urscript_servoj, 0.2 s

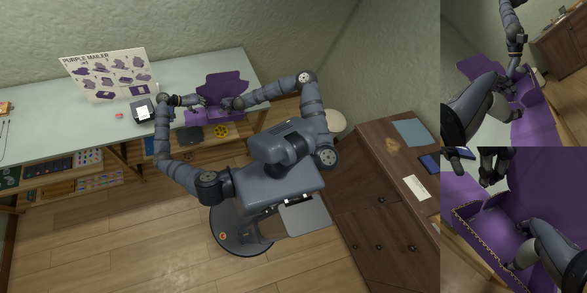R joints 109 12 -128 99 58 -48 95, 568 7 817, 2 1 -100, 98 20 2, 91, tips 15 -6 124, 21 100 125, 4 100 126, -12 100 122, -28 100 105. L joints 51 35 -30 75 109 -86 -66, 569 157 890, 0 -46 -89, 1 89 -46, 44, tips 15 -18 124, 21 -76 125, 4 -77 125, -13 -77 122, -27 -79 110. Torso joints 587. Base. Camera -113 254 1810, 42 -14 -90, -27 -96 2
servoj([1.8978, 0.2011, -2.2269, 1.7192, 1.0162, -0.8359, 1.6605]) # right
rq_move(12) # right
set_thumb([0.015, -0.006, 0.124]) # right
set_index([0.021, 0.100, 0.125]) # right
set_middle([0.004, 0.100, 0.126]) # right
set_ring([-0.012, 0.100, 0.122]) # right
set_little([-0.028, 0.100, 0.105]) # right
servoj([0.8851, 0.6035, -0.5294, 1.3047, 1.8981, -1.4938, -1.1501]) # left
rq_move(139) # left
set_thumb([0.015, -0.018, 0.124]) # left
set_index([0.021, -0.076, 0.125]) # left
set_middle([0.004, -0.077, 0.125]) # left
set_ring([-0.013, -0.077, 0.122]) # left
set_little([-0.027, -0.079, 0.110]) # left
set_torso([0.587])
set_base([0.000, 0.000, 0.0000])

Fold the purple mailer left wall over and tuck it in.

servoj([1.8986, 0.2000, -2.2253, 1.7178, 1.0240, -0.8366, 1.6565]) # right
rq_move(0) # right
set_thumb([0.016, -0.013, 0.122]) # right
set_index([0.021, 0.105, 0.124]) # right
set_middle([0.004, 0.106, 0.126]) # right
set_ring([-0.012, 0.105, 0.122]) # right
set_little([-0.028, 0.104, 0.103]) # right
servoj([0.8645, 0.6188, -0.5195, 1.3365, 1.8930, -1.4682, -1.1296]) # left
rq_move(112) # left
set_thumb([0.015, -0.010, 0.124]) # left
set_index([0.021, -0.083, 0.125]) # left
set_middle([0.004, -0.084, 0.125]) # left
set_ring([-0.013, -0.084, 0.122]) # left
set_little([-0.027, -0.086, 0.110]) # left
set_base([0.000, 0.000, -0.0003])
